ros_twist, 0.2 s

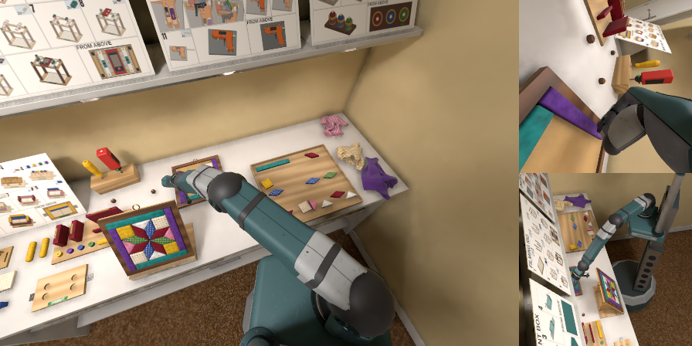R 465 652 51, 58 7 -82, -12 99 0, 0, tips 25 46 83, 17 50 125, 6 44 76. Base. Head 9 56. Camera 10 184 896, 55 9 -83, 15 -99 0

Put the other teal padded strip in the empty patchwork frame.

twist: {linear: {x: 0.002, y: 0.001, z: 0.002}, angular: {x: 0.02, y: 0.03, z: -0.02}}
gripper: {position: 0.000}
thumb: {thumb_x: -0.004, thumb_y: -0.004, thumb_z: -0.006}
index: {index_x: -0.002, index_y: -0.005, index_z: -0.002}
middle: {middle_x: 0.000, middle_y: 0.000, middle_z: 0.000}
cmd_vel: {linear: {x: 0.000, y: 0.000}, angular: {z: 0.00}}
head: {pan: 0.00, tilt: 0.00}
